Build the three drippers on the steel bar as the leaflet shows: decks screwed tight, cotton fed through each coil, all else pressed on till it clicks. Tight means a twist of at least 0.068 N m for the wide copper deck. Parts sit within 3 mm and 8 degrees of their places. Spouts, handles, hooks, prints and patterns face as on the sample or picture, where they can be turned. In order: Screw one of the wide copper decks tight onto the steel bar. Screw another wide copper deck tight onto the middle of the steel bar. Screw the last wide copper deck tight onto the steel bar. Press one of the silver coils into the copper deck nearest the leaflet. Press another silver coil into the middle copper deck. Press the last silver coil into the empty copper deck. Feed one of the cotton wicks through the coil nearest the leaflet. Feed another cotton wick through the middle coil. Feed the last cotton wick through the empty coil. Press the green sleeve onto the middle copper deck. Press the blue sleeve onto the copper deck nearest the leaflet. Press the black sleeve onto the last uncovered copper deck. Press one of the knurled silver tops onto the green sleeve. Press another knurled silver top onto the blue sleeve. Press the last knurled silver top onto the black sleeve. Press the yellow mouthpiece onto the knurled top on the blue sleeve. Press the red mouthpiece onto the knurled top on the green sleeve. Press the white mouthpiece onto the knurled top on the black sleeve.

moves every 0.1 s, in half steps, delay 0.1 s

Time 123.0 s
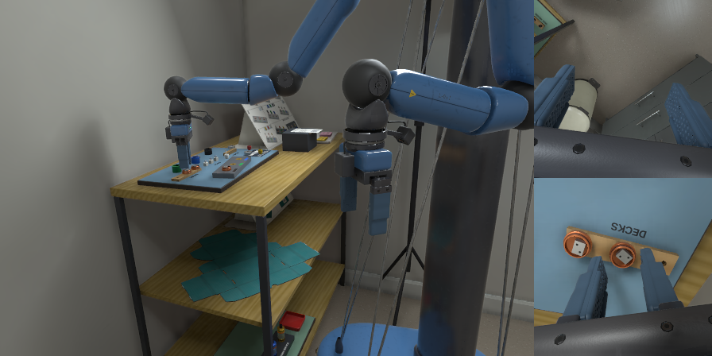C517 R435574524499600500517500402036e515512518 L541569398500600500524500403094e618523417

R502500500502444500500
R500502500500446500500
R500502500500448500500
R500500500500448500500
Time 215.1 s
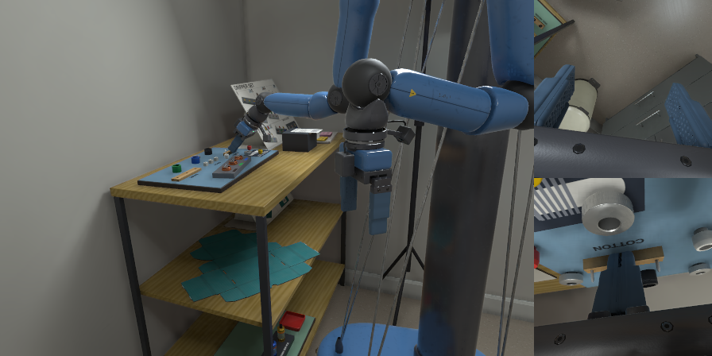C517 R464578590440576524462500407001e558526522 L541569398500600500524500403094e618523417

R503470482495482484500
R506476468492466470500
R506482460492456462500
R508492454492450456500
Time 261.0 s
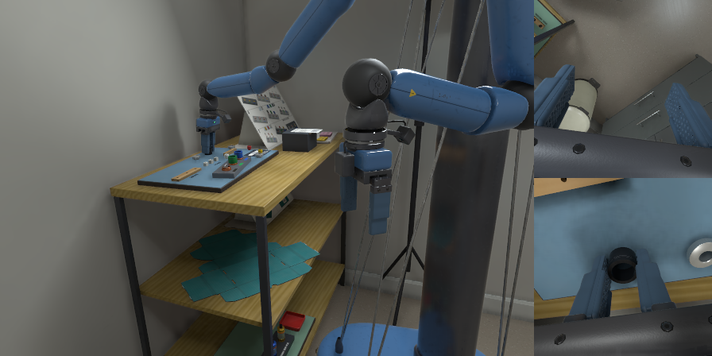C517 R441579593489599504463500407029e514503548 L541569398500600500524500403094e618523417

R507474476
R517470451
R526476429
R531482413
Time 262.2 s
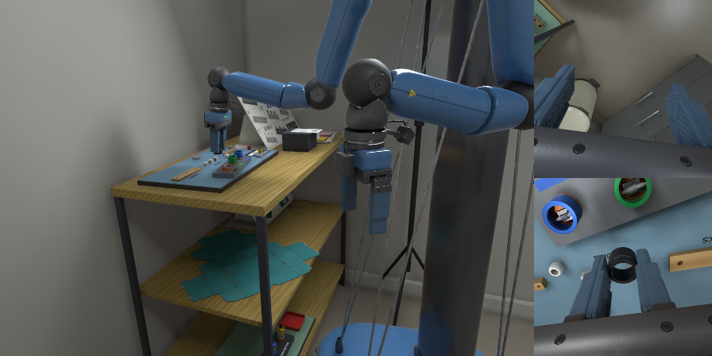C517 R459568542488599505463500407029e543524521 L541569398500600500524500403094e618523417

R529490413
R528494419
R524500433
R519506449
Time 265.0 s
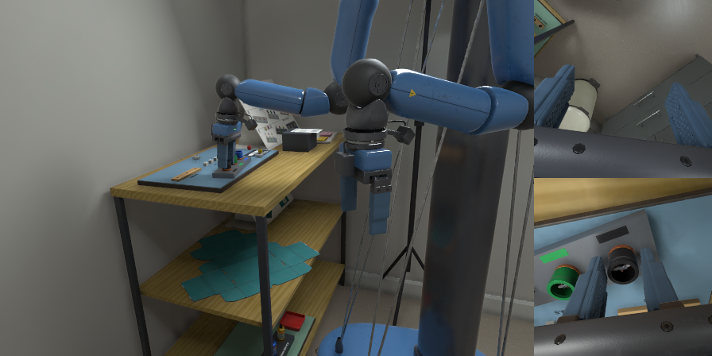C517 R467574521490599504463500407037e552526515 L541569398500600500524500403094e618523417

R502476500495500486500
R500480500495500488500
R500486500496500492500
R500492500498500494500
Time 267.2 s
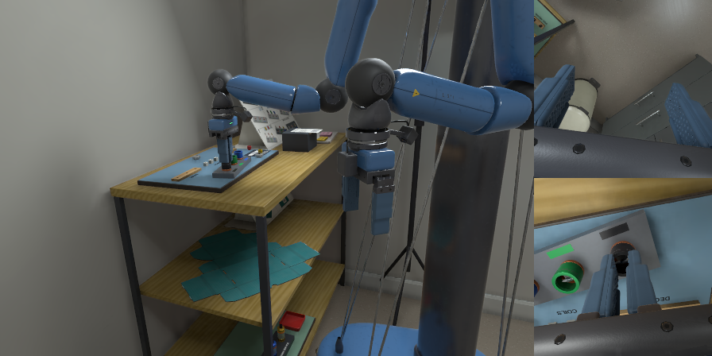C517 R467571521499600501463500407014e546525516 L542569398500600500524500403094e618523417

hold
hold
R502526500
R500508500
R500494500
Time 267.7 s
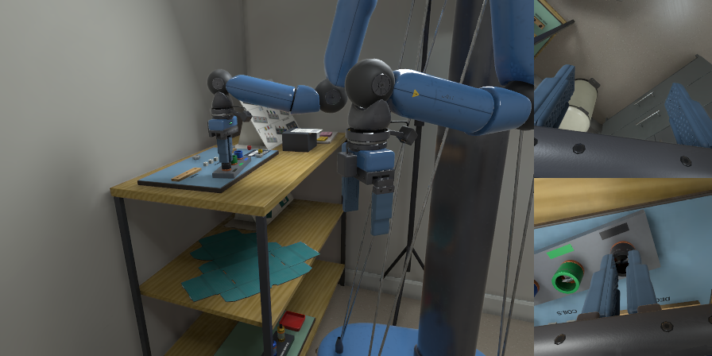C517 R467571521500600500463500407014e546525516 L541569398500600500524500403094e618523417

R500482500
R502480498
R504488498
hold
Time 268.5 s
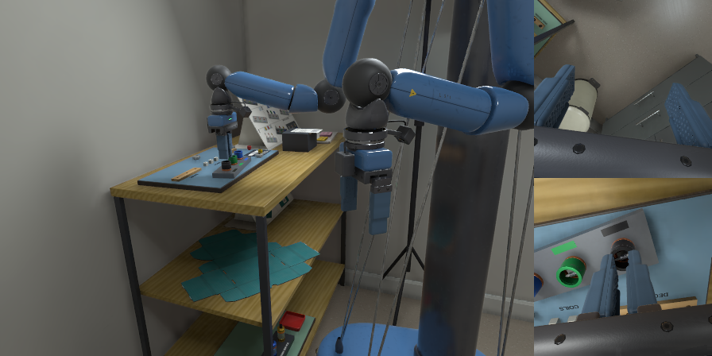C517 R467568521500600500463500407014e546525516 L541569398500600500524500403094e618523417

R493500514500500500526
R482502529
R467506550
R456508570
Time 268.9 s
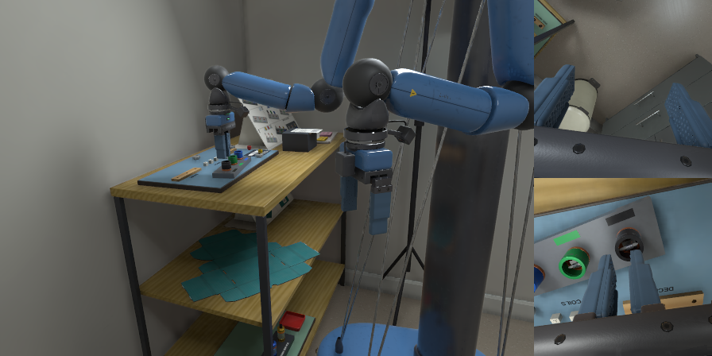C517 R463569527500600500463500407032e541524518 L541569398500600500524500403094e618523417

R450508581
R449508585
R449508585
R450506583
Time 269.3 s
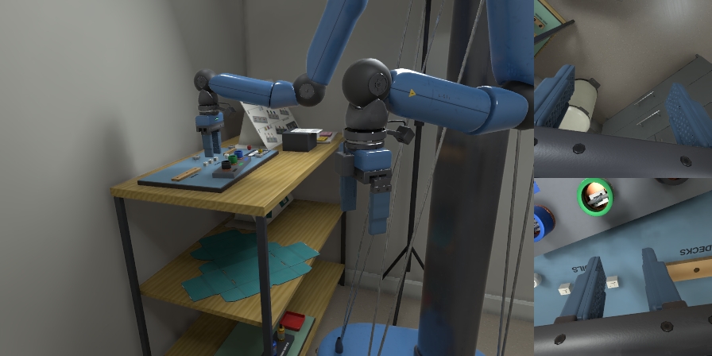C517 R452571545500600500463500407040e529518525 L541569398500600500524500403094e618523417

R450506583
R450508583
R452508580
R454508574
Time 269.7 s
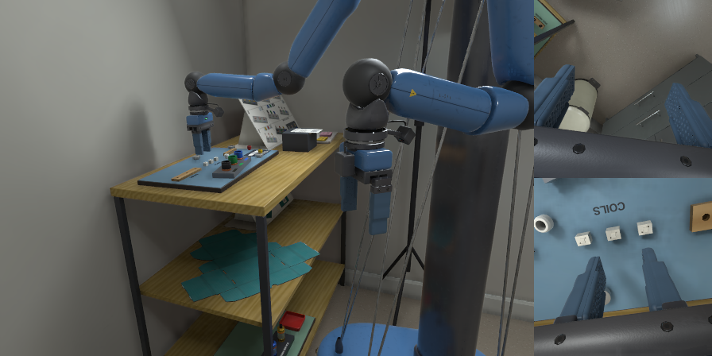C517 R441572563501600500463500407040e515509534 L541569398500600500524500403094e618523417

R461506562
R472506547
R482506529
R491504514
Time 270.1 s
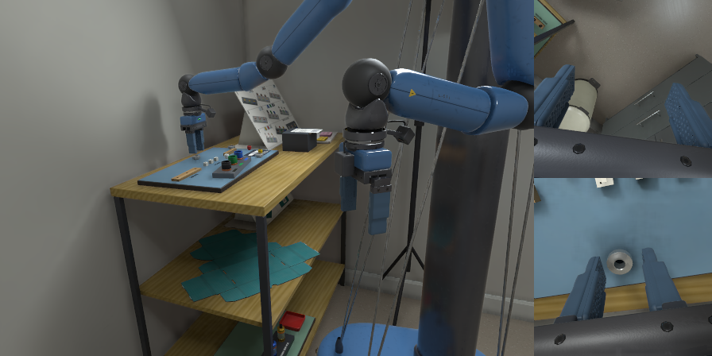C517 R434574574501600500463500407040e505498542 L541569398500600500524500403094e618523417

R496502506
R498502502
hold
hold
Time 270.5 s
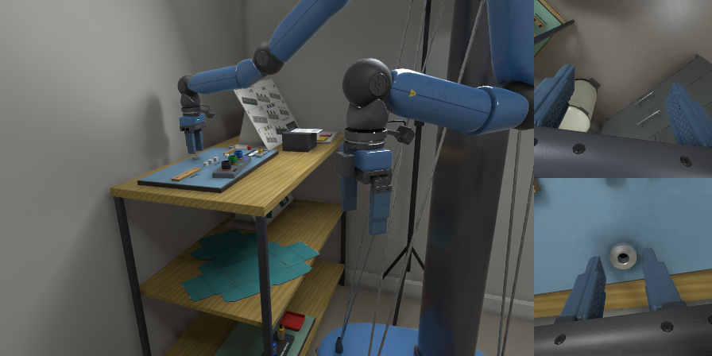C517 R433575575500600500463500407040e504497543 L541569398500600500524500403094e618523417

R500512500
R500522500
R500520500
R500516500
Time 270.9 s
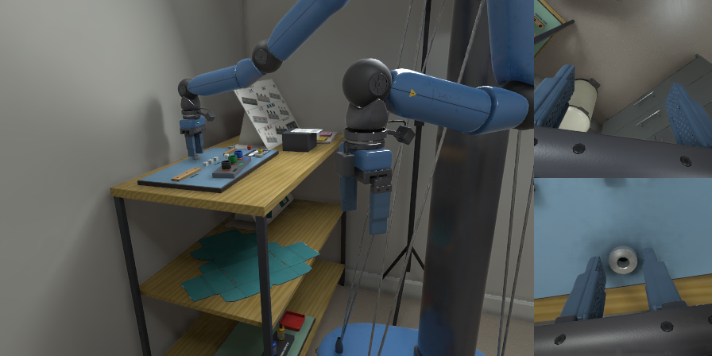C517 R433578575500600500463500407040e503496543 L541569398500600500524500403094e618523417

R500510500
R500504500
hold
hold
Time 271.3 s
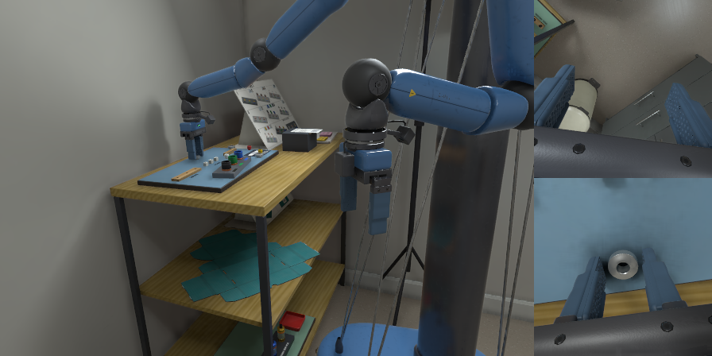C517 R433580575500600500463500407040e502494544 L541569398500600500524500403094e618523417

R500500500500500500460
hold
hold
hold
hold
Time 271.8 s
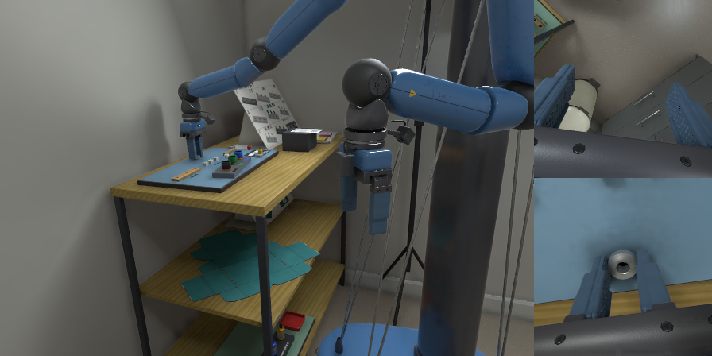C517 R433580575500600500463500407028e501494544 L541569398500600500524500403094e618523417

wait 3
R500492500
R504484496
R515478483
R530474468
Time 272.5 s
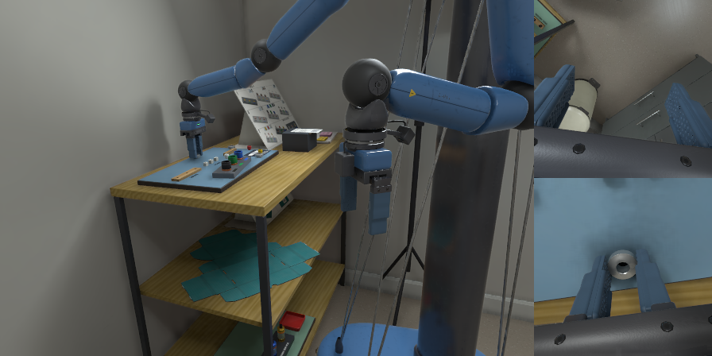C517 R434578574500600500463500407028e505499542 L541569398500600500524500403094e618523417

R547474452
R559478441
R566482433
R566482431
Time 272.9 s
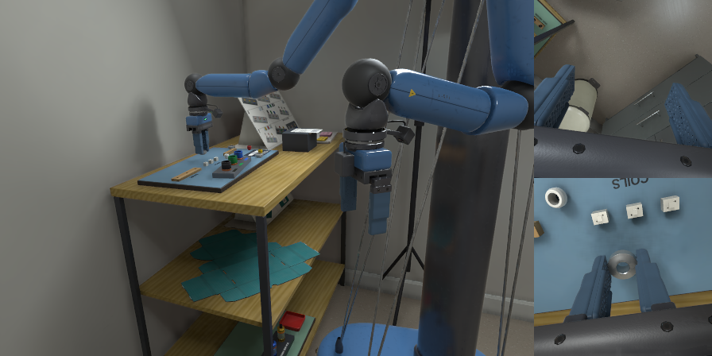C517 R444572563500600500463500407028e521513532 L541569398500600500524500403094e618523417

R566484431
R566484431
R563484435
R559486439
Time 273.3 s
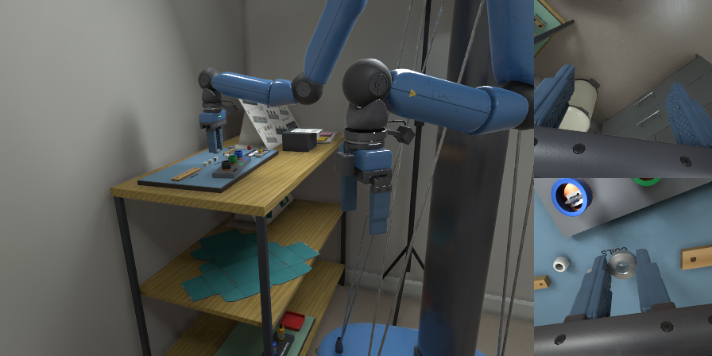C517 R459569549500600501463500407028e536522524 L541569398500600500524500403094e618523417

R549490448
R538494460
R525498473
R515502487
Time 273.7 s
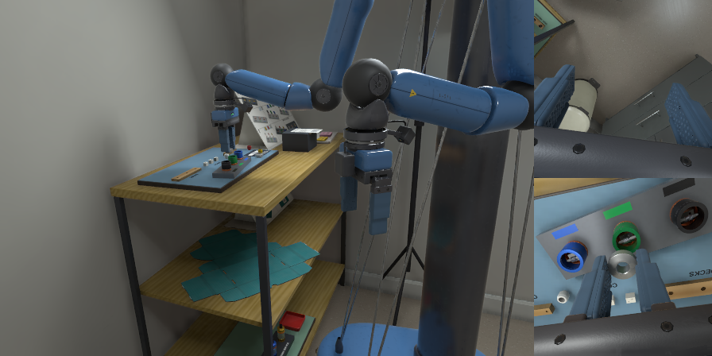C517 R469567538500600500463500407028e546525520 L541569398500600500524500403094e618523417

R506502492
R502502496
hold
hold
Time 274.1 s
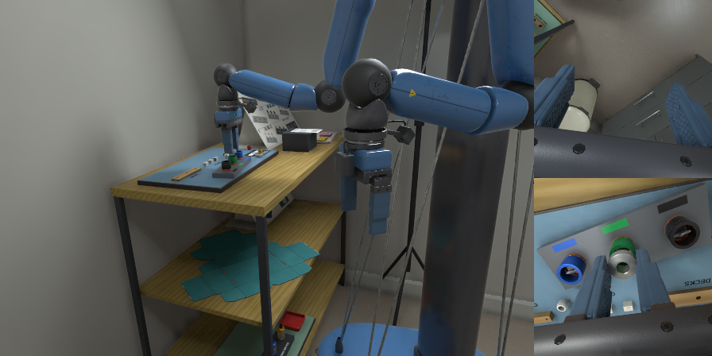C517 R470567537500600500463500407028e547525519 L541569398500600500524500403094e618523417

R500506500
R500512500
R500510500
R500506500
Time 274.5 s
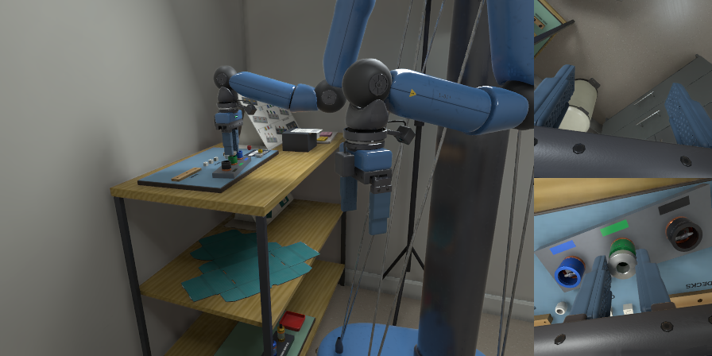C517 R470569537500600500463500407028e547525519 L541569398500600500524500403094e618523417

R500506500
R500506500
R500504500
hold
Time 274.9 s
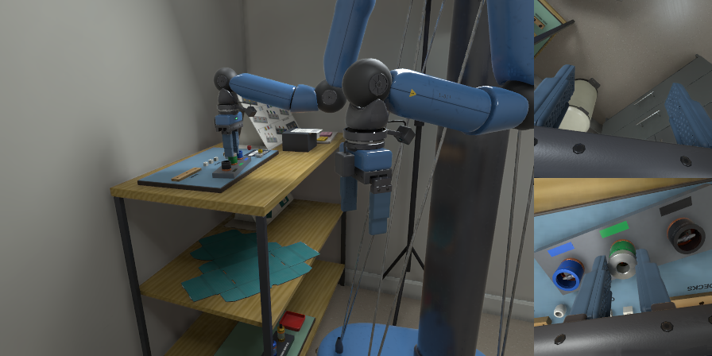C517 R470570537500600500463500407028e547525519 L541569398500600500524500403094e618523417

hold
R500510500500504500500
R502518500
R502526498500504500500
R502534498498506500500
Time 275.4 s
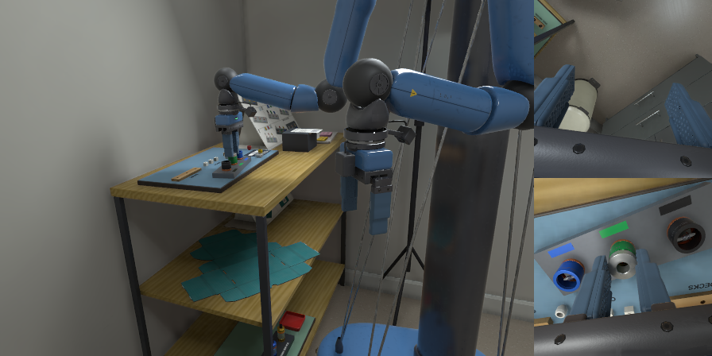C517 R470570537499600500461500408028e547525519 L541569398500600500524500403094e618523417

R502536500
R502540500498502498500
hold
hold
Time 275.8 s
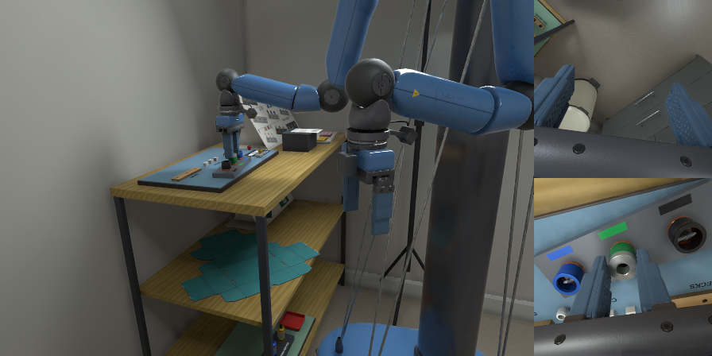C517 R470571537498600500459500409028e548525519 L542569397500600500524500403094e618523417

R502520500
R500506500498500496510
R500504500498500496508
hold
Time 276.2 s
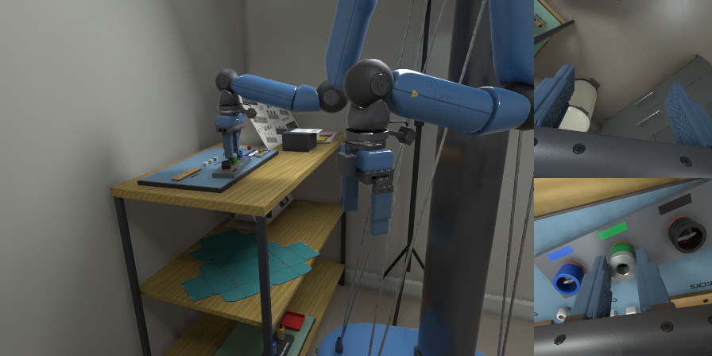C517 R470571537499600500459500409028e548525519 L541569398500600500524500403094e618523417

hold
R500502500
hold
hold
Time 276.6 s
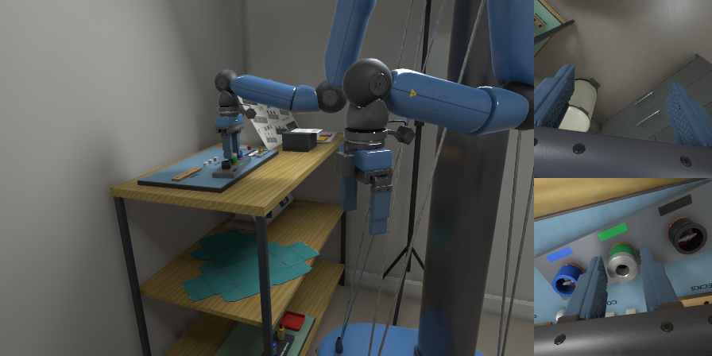C517 R470571537500600500458500409036e547525519 L541569398500600500524500403094e618523417

hold
hold
R502482500500500500503
R502466504500502500500
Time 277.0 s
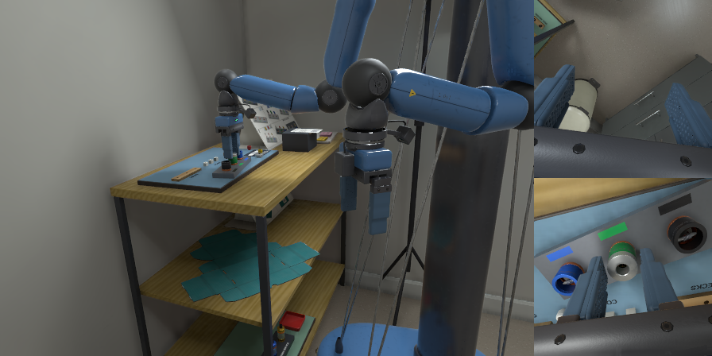C517 R471571537500600500458500409036e547525519 L541569398500600500524500403094e618523417

R507466528500504500500
R513474557500508500500
R518484579500512500500
R521492591500516500500
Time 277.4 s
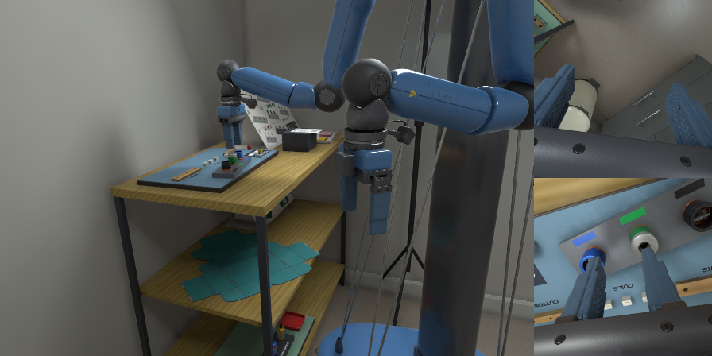C517 R473564548499600500453499412039e546524522 L541569398500600500524500403094e618523417

R523496597500518500500
R523496597502518500500
R521496591502516498500
R520498585500514498500
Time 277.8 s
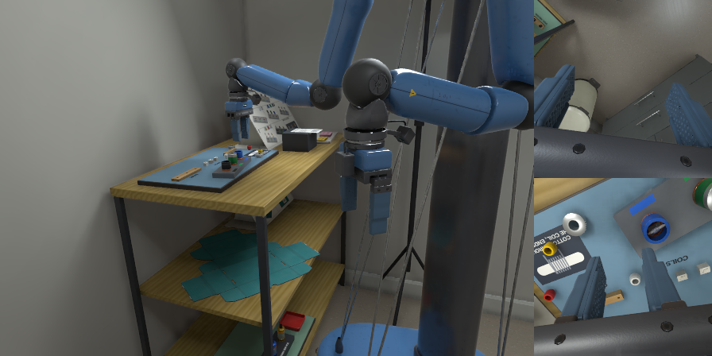C517 R478563569500600500442500419039e544523528 L541569398500600500524500403094e618523417

R516498573500510500500
R513500557502508500500
R508502534
R505504518502502500500
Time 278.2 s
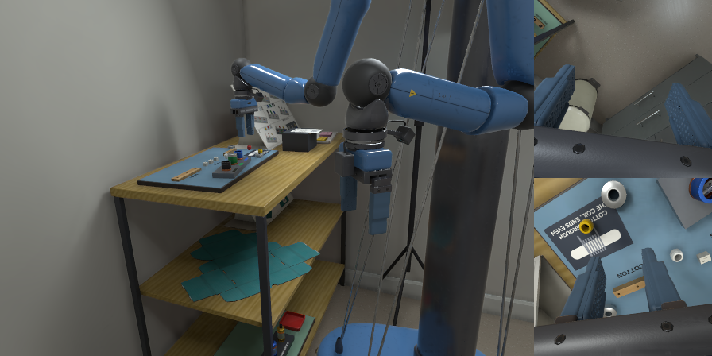C517 R480563581500600500437500422039e542522533 L541569398500600500524500403094e618523417

R502504508
hold
R500500500
hold
hold
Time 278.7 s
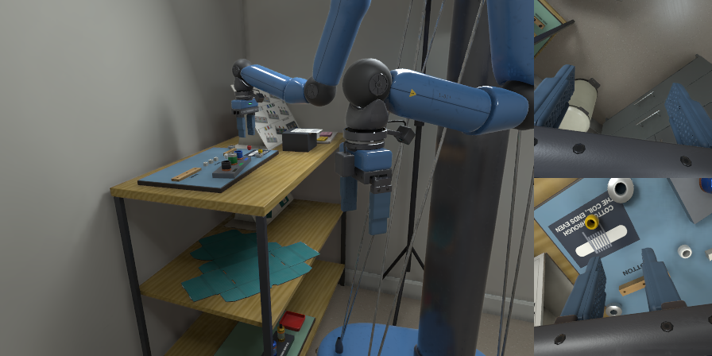C517 R480564583500600500437500423039e542522534 L541569398500600500524500403094e618523417

R494488506
R489478509
R489484511
R489494509
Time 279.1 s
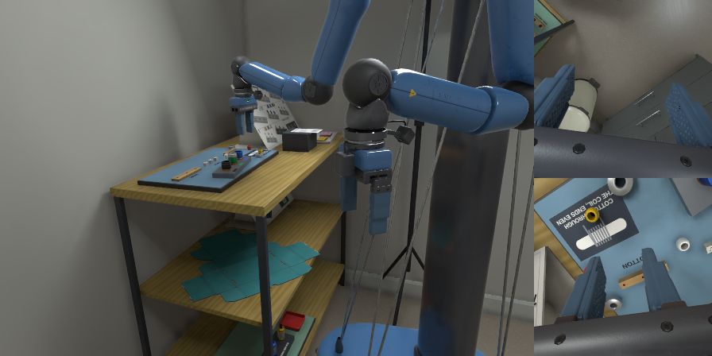C517 R479561584500600500437500423039e540521535 L541569398500600500524500403094e618523417

R492498506
R496500502
hold
hold
R493506514500498500500
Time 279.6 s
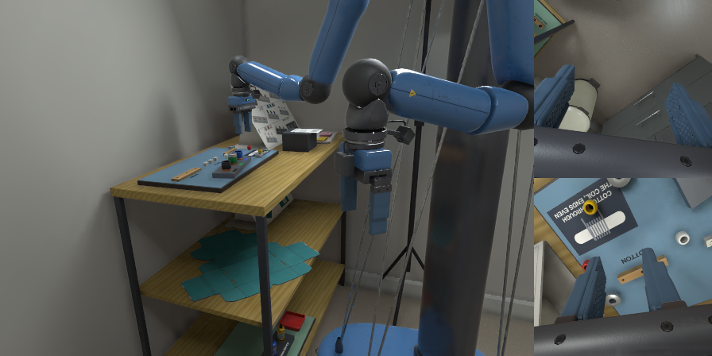C517 R477561585500600500437500423039e538520537 L541569398500600500524500403094e618523417

R484514529500494500500
R471524551500484500500
R460534568500476500500
R456536576500474500500
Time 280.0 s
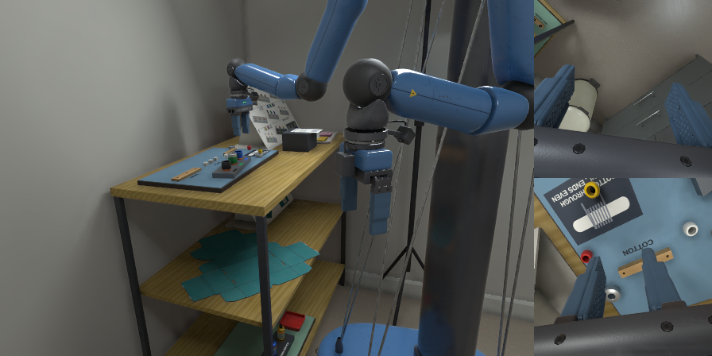C517 R473565594500600500444500417039e532515544 L541569398500600500524500403094e618523417

R458534572500474500500
R465530560500478502500
R474524547502484502500
R484518529502490500500
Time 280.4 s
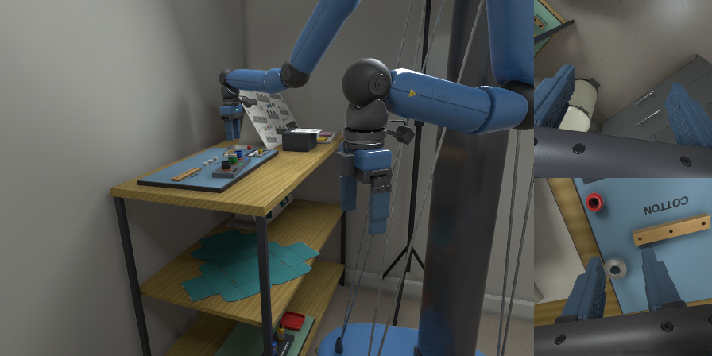C517 R464572608500600499459499409039e522505555 L541569398500600500524500403094e618523417

R491510514
R496506506
R498502504
hold
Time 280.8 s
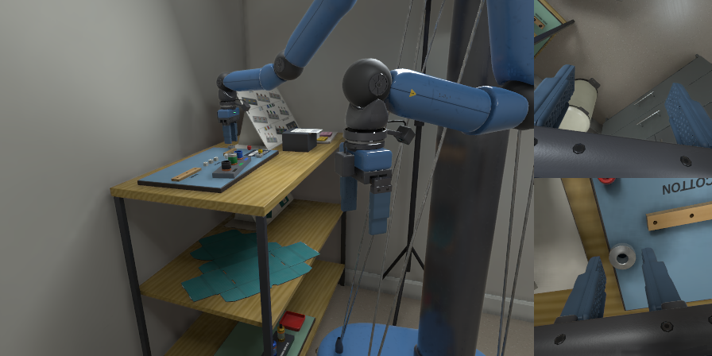C517 R462575611500600500462500408039e520502557 L541569398500600500524500403094e618523417

hold
hold
R500512500
R500522500
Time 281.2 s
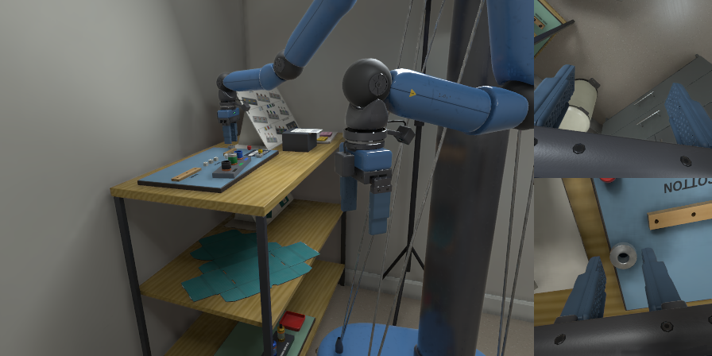C517 R462576611500600500462500408039e519502558 L541569398500600500524500403094e618523417

R502522498
R500514500
R500508500
R500504500
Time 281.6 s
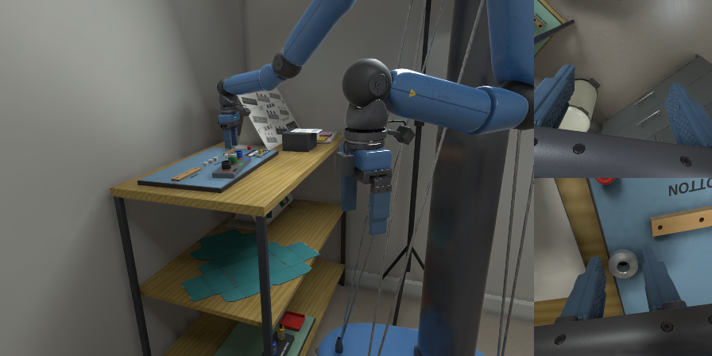C517 R462580611500600500462500408039e519501558 L541569398500600500524500403094e618523417

hold
hold
R500500500500498500461
R500500500
hold
